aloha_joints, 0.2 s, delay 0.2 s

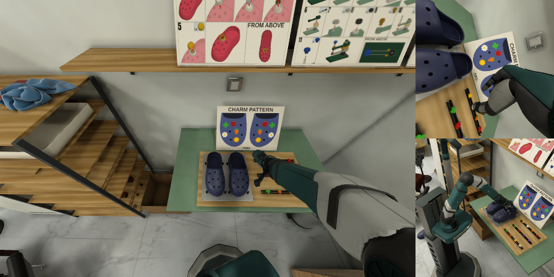R joints -61 24 118 -6 -37, 338 484 1002, 42 1 -91, 0 100 2, 21, tips 15 22 124, 15 72 125, 6 44 74. Torso joints 671. Base. Head 70 50. Camera -34 246 1618, 22 60 -77, 94 -34 0
[-1.063, 0.413, 2.058, -0.105, -0.648, 0.22, 0.015, 0.022, 0.124, 0.015, 0.072, 0.125, 0.006, 0.044, 0.074, 0.671, 0.000, 0.000, 0.000, 1.220, 0.874]

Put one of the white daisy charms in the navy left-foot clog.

[-1.062, 0.413, 2.058, -0.106, -0.649, 0.22, 0.015, 0.021, 0.124, 0.015, 0.072, 0.125, 0.006, 0.043, 0.074, 0.671, 0.028, -0.003, -0.200, 1.220, 0.874]
